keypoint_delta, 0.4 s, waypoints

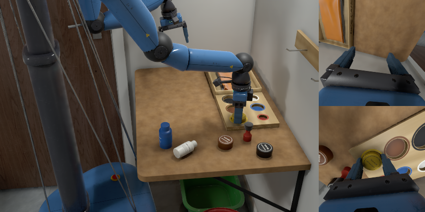R 268 826 1197, 0 100 0, 20 0 98, 54. L 47 688 1601, 18 98 1, -98 18 -7, 93. Base. Camera 862, -2 54 84, 100 4 0

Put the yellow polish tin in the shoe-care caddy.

R500501500497501485503500515 L500500500 B500500500
